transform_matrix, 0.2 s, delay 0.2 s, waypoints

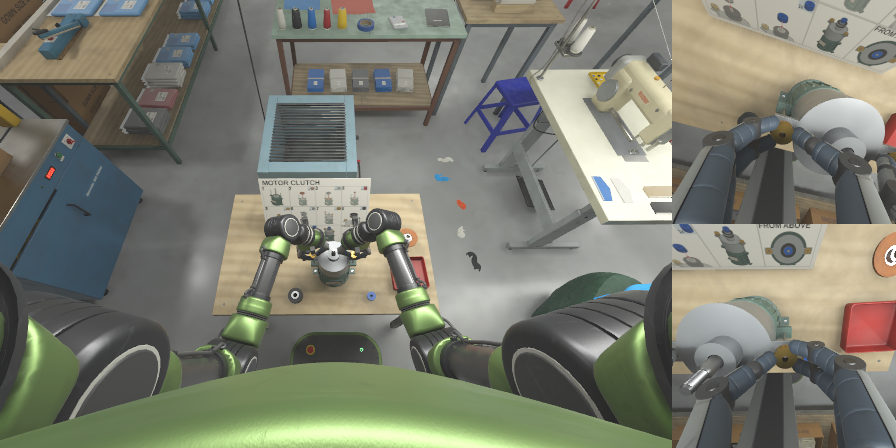R 429 -62 942, 0 -1 -100, 9 -100 1, 14, tips 0 -16 144, 12 14 146, -12 16 145. L 429 80 942, -1 2 -100, 20 -98 -2, 13, tips 0 16 144, 12 -14 146, -12 -14 146. Base. Head 0 63. Camera 97 0 1824, 45 0 -89, 0 -100 0
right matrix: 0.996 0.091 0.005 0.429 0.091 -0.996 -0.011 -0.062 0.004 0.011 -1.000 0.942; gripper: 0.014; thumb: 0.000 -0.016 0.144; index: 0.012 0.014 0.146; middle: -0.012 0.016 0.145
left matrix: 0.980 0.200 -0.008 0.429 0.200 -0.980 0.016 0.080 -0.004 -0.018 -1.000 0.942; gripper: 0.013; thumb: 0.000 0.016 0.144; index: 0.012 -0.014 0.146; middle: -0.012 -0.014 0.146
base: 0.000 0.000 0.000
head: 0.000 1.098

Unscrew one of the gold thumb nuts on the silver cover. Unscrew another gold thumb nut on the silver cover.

right matrix: 0.713 0.701 -0.003 0.428 0.701 -0.713 -0.005 -0.062 -0.006 0.001 -1.000 0.943; gripper: 0.001; thumb: 0.000 0.003 0.135; index: 0.012 0.001 0.141; middle: -0.012 0.002 0.141
left matrix: 0.630 0.777 0.001 0.430 0.777 -0.630 0.001 0.079 0.001 0.000 -1.000 0.943; gripper: 0.001; thumb: 0.000 -0.003 0.136; index: 0.012 0.001 0.140; middle: -0.012 0.001 0.140
